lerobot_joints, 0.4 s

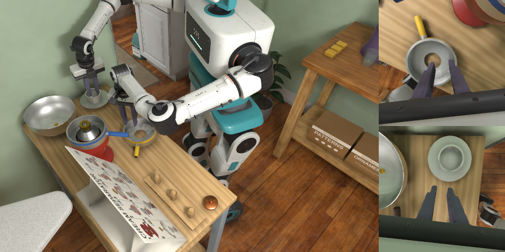R joints 94 38 -114 84 -91 73 -57, 529 -267 127, 3 -12 -99, -97 -24 0, 24. L joints 73 3 -91 82 -107 86 -41, 414 -54 95, -1 1 -100, 86 -51 -1, 32. Torso joints 391. Base. Camera 512 805 1001, -27 -61 -74, -93 37 3
{"right_j1.pos": 94.2, "right_j2.pos": 38.2, "right_j3.pos": -113.5, "right_j4.pos": 84.3, "right_j5.pos": -91.0, "right_j6.pos": 73.3, "right_j7.pos": -57.3, "right_grip.pos": 19, "left_j1.pos": 72.5, "left_j2.pos": 2.7, "left_j3.pos": -91.1, "left_j4.pos": 82.1, "left_j5.pos": -106.7, "left_j6.pos": 86.2, "left_j7.pos": -40.6, "left_grip.pos": 25, "t1.pos": 391.2, "forward.pos": 0.0, "left.pos": 0.0, "turn_left.pos": 0.0}

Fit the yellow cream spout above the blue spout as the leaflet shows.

{"right_j1.pos": 90.7, "right_j2.pos": 42.6, "right_j3.pos": -117.1, "right_j4.pos": 80.0, "right_j5.pos": -94.0, "right_j6.pos": 67.8, "right_j7.pos": -63.9, "right_grip.pos": 19, "left_j1.pos": 70.9, "left_j2.pos": -4.1, "left_j3.pos": -92.0, "left_j4.pos": 68.4, "left_j5.pos": -107.6, "left_j6.pos": 82.6, "left_j7.pos": -46.8, "left_grip.pos": 25, "t1.pos": 392.8, "forward.pos": 0.0, "left.pos": 0.0, "turn_left.pos": 0.0}
